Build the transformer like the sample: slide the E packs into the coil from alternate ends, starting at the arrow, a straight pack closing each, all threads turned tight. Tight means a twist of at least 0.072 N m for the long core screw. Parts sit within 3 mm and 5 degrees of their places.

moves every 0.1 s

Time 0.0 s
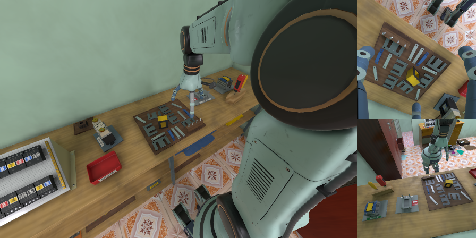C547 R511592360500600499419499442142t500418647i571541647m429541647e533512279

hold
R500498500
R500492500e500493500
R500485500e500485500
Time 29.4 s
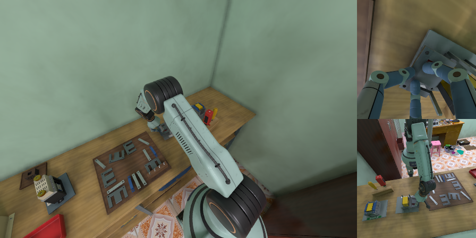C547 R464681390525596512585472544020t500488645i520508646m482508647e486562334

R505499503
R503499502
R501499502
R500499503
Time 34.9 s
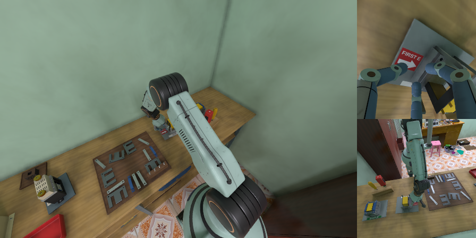C547 R471680394525596515582471549043t500470647i525515647m475514647e490559335

R497484498499496499500t500466500i531517500m469518500
R497479498497490499500t500473500i525514500m475515500
R493485497494478498500m484509499
R490495495490465496500m490507499
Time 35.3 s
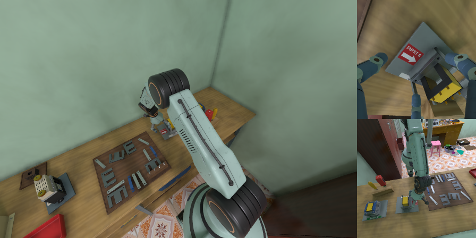C547 R468673393523596514567473569105t500438647i553531647m449529647e491555333

R488500494488456496500i502501499m492506498
R486500493488452496500m497502499
R486500493488451496500m501500500
R485500493488451497500
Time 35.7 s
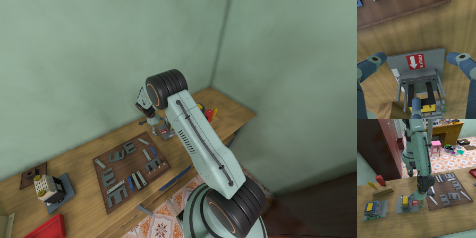C547 R462674390519597512503487599110t500438647i554531647m445532646e489555331

R486500493489451497500
R486500493490450497500
R485500492490450498500
R485500492490450498500
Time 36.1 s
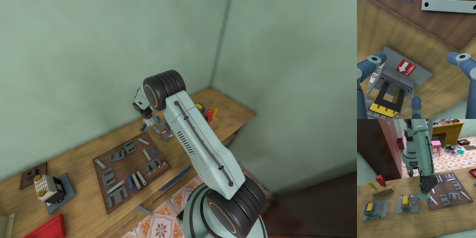C547 R456673386514599509435502576109t500438647i554531646m446532646e488555330

R486500493491450498500
R486500493492450498500
R485500493493450499500
R485501493493450500500
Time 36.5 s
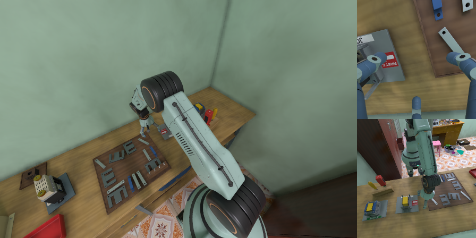C547 R450674383510599507401509511109t500438647i554531646m446532646e486555329

R486504493494449500500
R486508493495449500500
R486512492495450500500
R486514493496451500500
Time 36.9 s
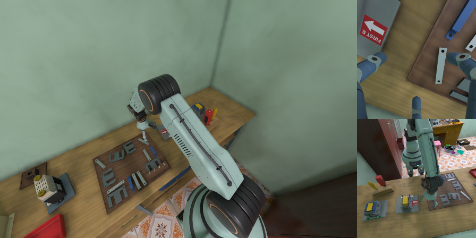C547 R443678380505600504421507440109t500438647i554531646m446532646e484558329

R488514494497457500500
R491513495498467501500
R494510497499480501500
R498505499499491500500
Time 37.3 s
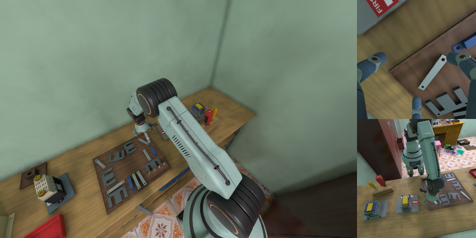C547 R440682378503600503452504412109t500438647i554531646m446532646e482561330

R500502500500497500500
hold
hold
R499502499
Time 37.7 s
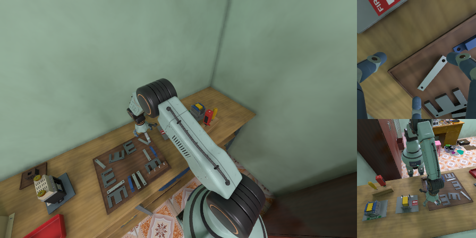C547 R440683378502600504453504412109t500438647i554531646m446532646e481562330

R498504499
R498508499
R499510499
R499509499
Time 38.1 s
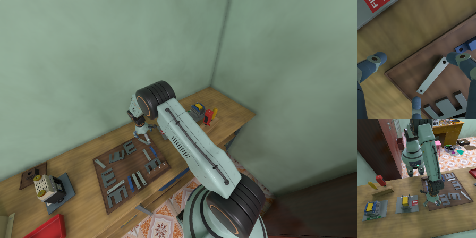C547 R439686378502600503453504412109t500438647i554531646m446532646e480564330

R500507500501500500500t500505499i494497500m505497500
R500505500t500512499i489494500m511494500
R500503500t500511500i489494500m511494500
Rt500507500i489494500m511494500
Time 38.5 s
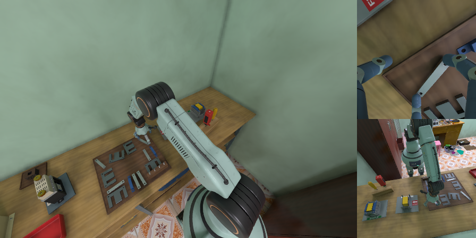C547 R439688378502600504453505412093t500448647i549527646m451528646e480565330

Rt500504500i499500500m501500500
Rt500504500m500501500
Rt500505500
Rt500504500
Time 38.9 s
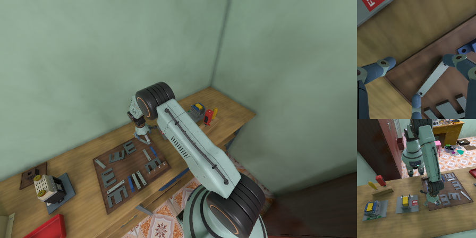C547 R439688378502600504453505412090t500454647i549528646m451528646e480565330

Rt500505500
R500500500t500501500m501500500
Rt500503499i493497500m506497500
R500499500t500506499i489494500m511494500
Rt500509498i485492499m515492499
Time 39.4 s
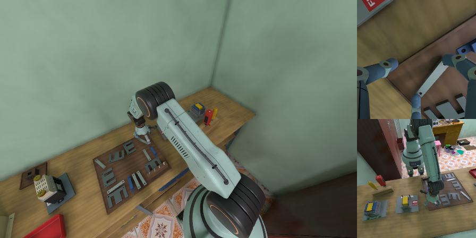C547 R439688378503600504453505412086t500459646i548526646m451526646e480565330

R500498500t500507499
R500497500i485495499
R500493500t500501500
R501488500
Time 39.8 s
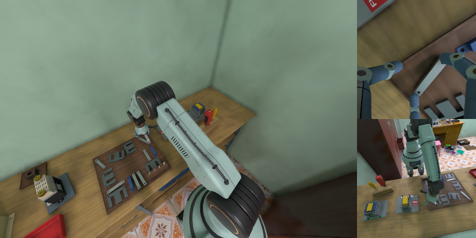C547 R439686378502600504453505412079t500465645i548522647m451523646e480564330

R502474501500501500500
R506459504499502501500
R520450511498505503500
R535450519496509505500
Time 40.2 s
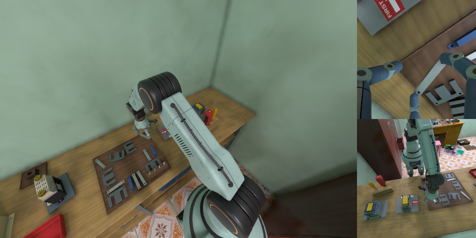C547 R443671380501600503450503414079t500465645i548522647m451523646e487553328

R550459527495512507500
R559473533494514508500
R562487534493515508500
R561496534492515508500
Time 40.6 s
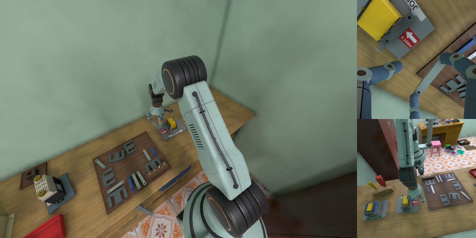C547 R466658393489599496434489426079t500465645i548522647m451523646e504545333

R562500534492515507500
R562502534492515507500
R562507533492515507500
R560514532491514507500
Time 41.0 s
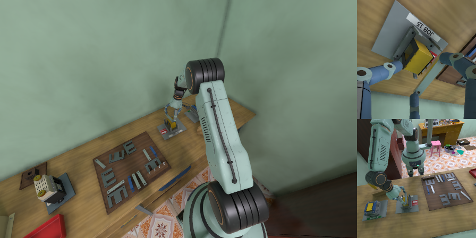C547 R492659407476596488421473445079t500465645i548522647m451523646e520551344

R550528526492511505500
R536540519495508504500
R519544510497505502500
R507540504
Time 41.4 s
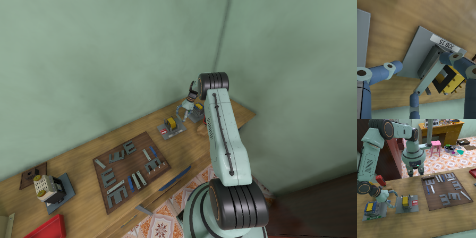C547 R508673415467593483417463458079t500465645i548522647m451523646e531568354

R499529500
R496517498
R495509496
R495505496
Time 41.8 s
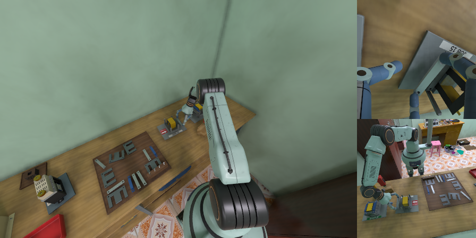C547 R507683415468593483417463458079t500465645i548522647m451523646e530573356

R496501498
hold
hold
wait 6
R497499499
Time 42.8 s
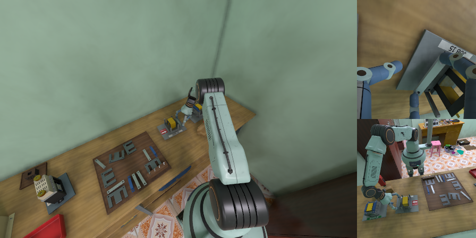C547 R506683415468593483417464458079t500465645i548522647m451523646e530573356

R493499498
R492499497
R494500497
R496500497
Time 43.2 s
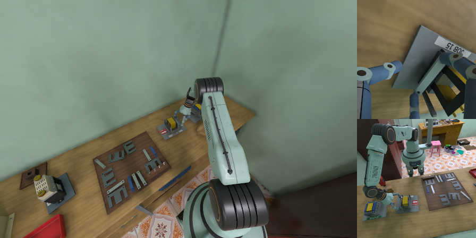C547 R503683414468593483417464458079t500465645i548522647m451523646e528572356

R497500498
R499499498
R500500497
R499500497500499501500
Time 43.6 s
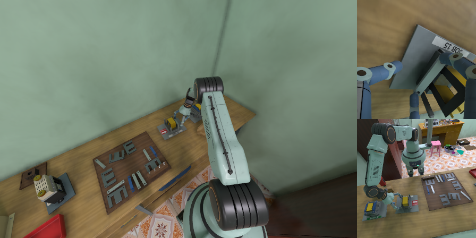C547 R503683413468593483417464458079t500465645i548522647m451523646e528571355

R497500498
R496500498500497500500
R495500499500495500500
R495499499500495500500
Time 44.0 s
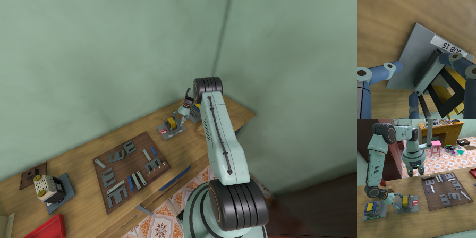C547 R501683412468593482419463455078t500465645i548521647m450522646e527572355

R495499499500497500500
R496499499
Ri487496499m515495499
R500500500t500494501i491499500m511498500
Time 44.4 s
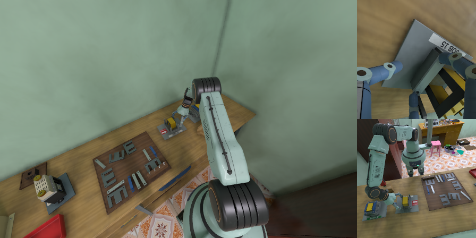C547 R499683412469593481420463452078t500465645i548521647m450521646e525572355

R501500501t500485502i498503500m505504500
R503499502t500479501i501508500m500507500
R504499502t500483501i503506500m498505500
R504499502t500491500i502506500m498506500
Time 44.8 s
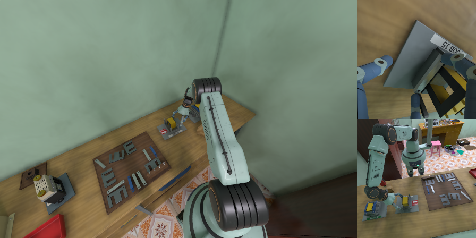C547 R500682412468593481420463452094t500445647i549526647m451526647e526572355

R504499502501500499500t500501500i499503500m501502500
R504499503503500496500t500507500i493498500m507498500
R503499503504500493500t500505500i496498500m504498500
R503501503503499494500t500501500i499499500m501499500
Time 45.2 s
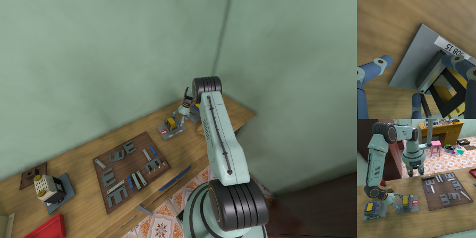C547 R502682413474595484418469451089t500448647i546527647m454527647e525570355

R503504503t500504500i495497500m505497500
R502505501t500499500i499499500m501499500
R500504500t500499500
R497502498t500498500
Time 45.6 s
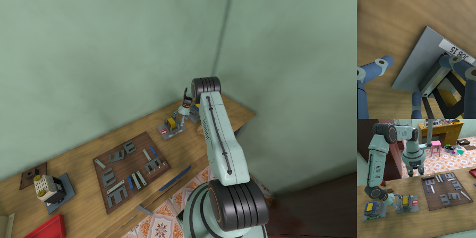C547 R503684414476596485418472450086t500448647i544525647m456525647e525571355

R495500497i501501500
R495499497
R496499498
hold
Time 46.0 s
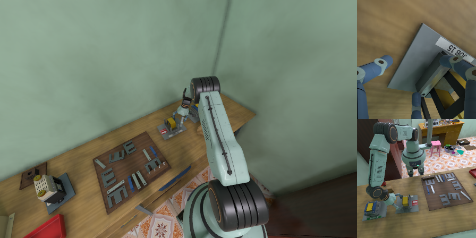C547 R501684413476596485418472450087t500448647i544526647m456525647e524571355

R498499499
hold
hold
hold
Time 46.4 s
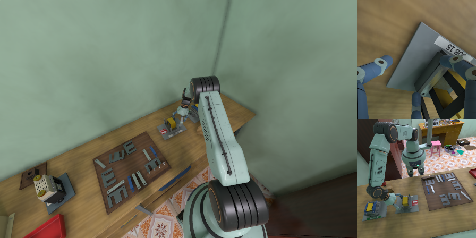C547 R501683413476596485418472450087t500448647i545526647m456525647e524570354

R504497502
R508494504i501501500
R507494504
R504495503
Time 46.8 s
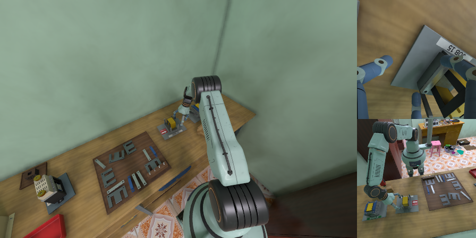C547 R503681414476596485418472450088t500448647i545526647m455525647e525570355

R502488501
R500477500t500506500i495497500m505497500
R499464499500501500500t500512500i490494500m511494500
R495457496500503499500t500512500i490494500
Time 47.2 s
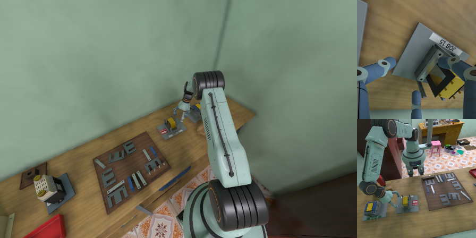C547 R503670414476596486417472451073t500456647i539523647m462522647e525564352

R483460487499508498500t500512500i490494500m511494500
R468471477497514496500t500512500i489494500m511494500
R454484469497520495500t500513500i489494500m511494500
R446494463497524494500t500506500i490494500m506497500
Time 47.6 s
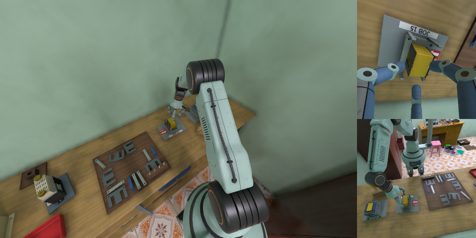C547 R488659403479597488407476473044t500471647i527516647m474515647e519551343

R444499460496525493500t500505500i495497500m505497500
R444500460496526494500t500502499i498499499m502499499
R443500460497527494500t500506498i495497498m506496498
R443499459498527494500t500502499i497498499m502499499
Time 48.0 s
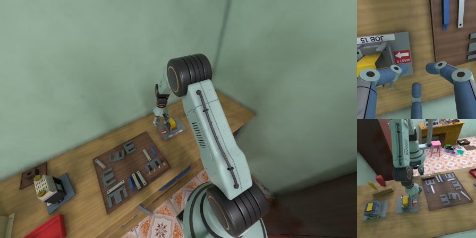C547 R464659386485598491402486512033t500476646i522513646m479512646e505544333

R443499459498526494500t500504499i493496498m506497498
R443500459498526495500t500507498i491494496m508495497
R443500459499527495500t500498501i502501501m498501501
R443500459499527496500
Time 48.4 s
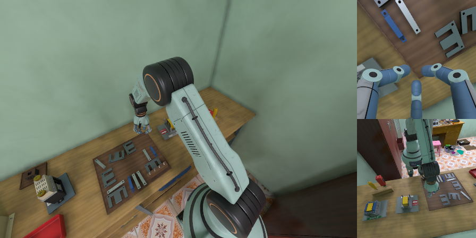C547 R439659368491599494413495549026t500478645i517510645m482510645e492543323

R443500459500527496500
R443500459500528496500
R444500459500528496500
R445501460500527496500
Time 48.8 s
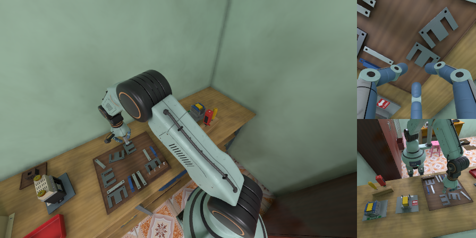C547 R415659350497600497439500580034t500475646i521512646m478512646e478547313

R449507463501525497500
R455515467501522498500
R469529477501515499500
R484540489501508500500
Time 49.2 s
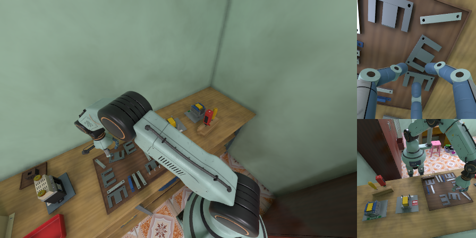C547 R399668338500600500463501593034t500475646i521512646m478512646e466559307

R495544497500503500500
R499539500
R501528500
R500514500
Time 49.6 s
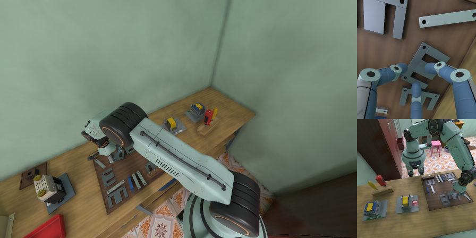C547 R398682338501600499465501594034t500475646i521512646m478512646e461569308

R501505500
hold
hold
hold
R499502500
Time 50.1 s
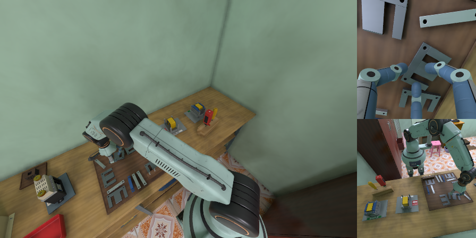C547 R398683338500600499464501593034t500475646i521512646m478512646e461569308

R499504499
R499507499
R499509499
R499509499
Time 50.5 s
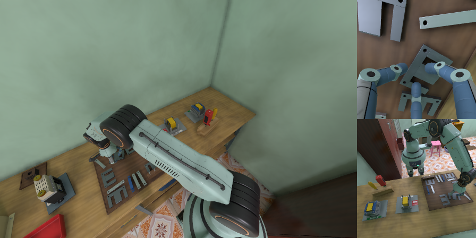C547 R398686338500600499464501593034t500475646i521512646m478512646e460572308

R500508500t500504500i496498500m503498500
R501505500
R500503500t500505500i496498500m503498500
R500501500t500504500i499499500m501500500
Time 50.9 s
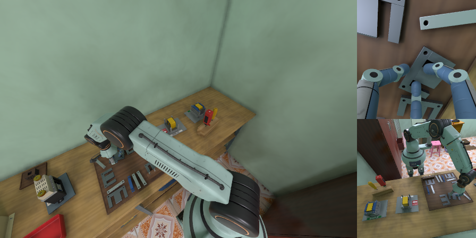C547 R397688338500600499464501593028t500479646i519511647m480511646e459573308

Rt500504500i500501500m500501500
Rt500504500i500501500
Rt500504500
R500501500t500505500
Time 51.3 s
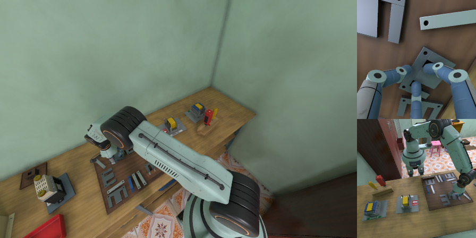C547 R398688337500600499464501593026t500483647i519511647m480512646e459573308

Rt500503498i494497498m505497498
Rt500506497i490494496m510494496
Rt500506496i489493495m511493495
Rt500506498i488493495m513494495
Rt500507497i487493494m514494494
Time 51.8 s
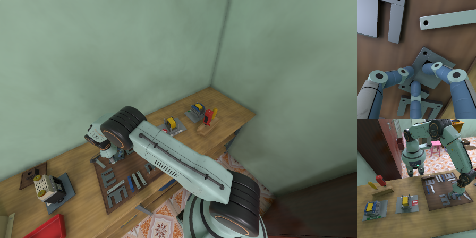C547 R398688338500600499464501593022t500487645i519509646m480510646e459573308

Ri486493494m515493494
R500500500t500508496i485493493m516493493
R500499500t500509495i484493492m517492492
R500497500t500510495i482492491m518491491
R500493500
R500487500t500511494i480492490m520491490
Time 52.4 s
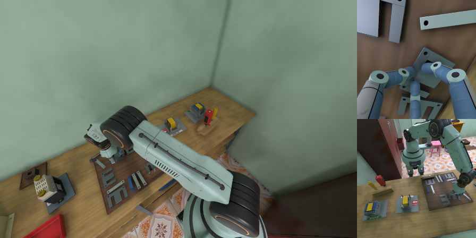C547 R398687337500600499464501593020t500488645i519508647m480509646e460572308

R501473501500499500500t500511494i479491489m521491489
R505458504500497500500t500512494i478490488m522490489
R518448514500492501500t500512493i477489487m523490488
R533447523499487501500t500513493i477489486m524489487
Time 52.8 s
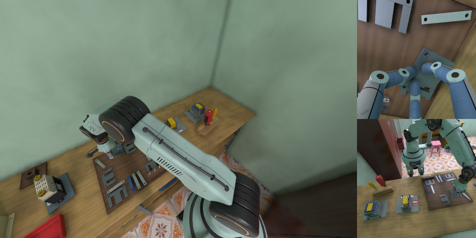C547 R401671340500600499459500591020t500488645i518508647m480509647e466560308

R546458533499481502500t500514492i476488485m525489486
R553472539500477502500
R557486541500476502500
R557495540500476502500
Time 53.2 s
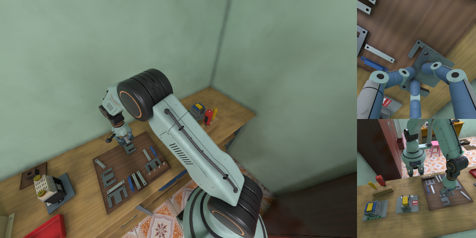C547 R423658355496600498433499574020t500489645i518508647m480509647e481546314

R557499541500475502500
R557499541500475502500
R558500541501475502500
R557500540501476502500
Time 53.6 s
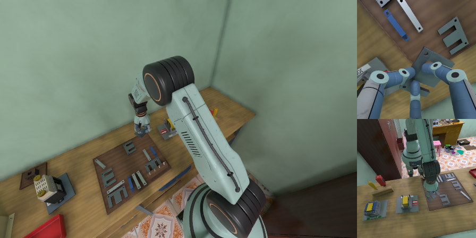C547 R447658373493600496411496545020t500489645i518508647m480509647e494542323

R557499540501476502500
R557499540502476503500
R556500540502475503500
R557500540502475503500
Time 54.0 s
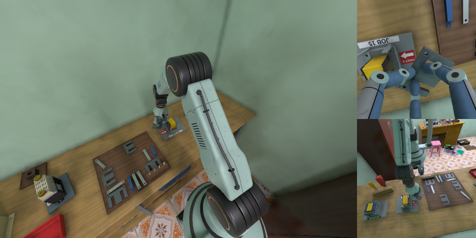C547 R471658390490599494401490510020t500489645i518508647m480509647e506543332

R557499540502476503500
R556499540502476503500
R556503539503476503500
R554508538503477503500
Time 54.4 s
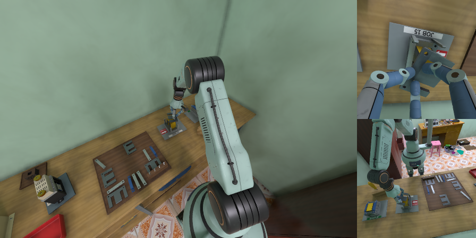C547 R496659407486599493405485474020t500489645i518508647m480509647e519549342

R542519529502482502500
R528530520502487501500
R514535510
R504533503501498500500
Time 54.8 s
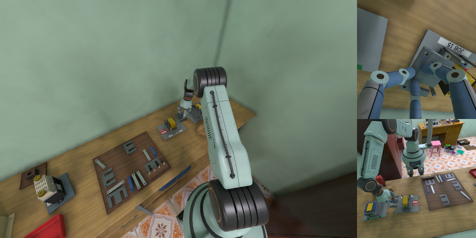C547 R509670417485599492412483455020t500489645i518508647m480509647e526561350

R499524499
R497514498
R495508497
R494504497
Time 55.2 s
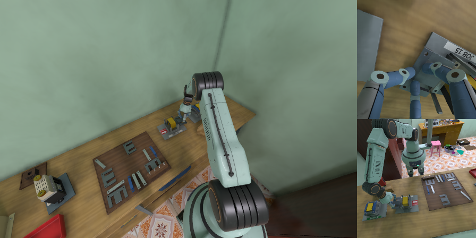C547 R508678416486599493412484455020t500489645i518508647m480509647e525565352

R495502497
hold
hold
hold
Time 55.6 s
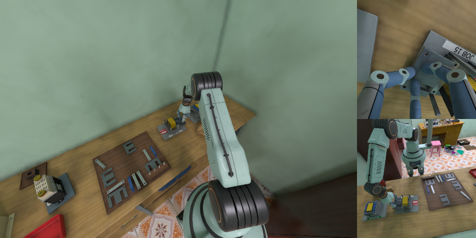C547 R507679416486599493412484455020t500489645i518508647m480509647e524565352

R498498498499501501500
R495497496499502501500
R494498496
R496499497
